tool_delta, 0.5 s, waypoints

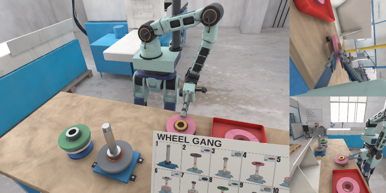R 142 612 652, -35 24 -90, -9 -97 -23, 13. Base. Camera 662, -6 59 81, 100 9 0

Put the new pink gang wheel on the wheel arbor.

R454678544489487502488
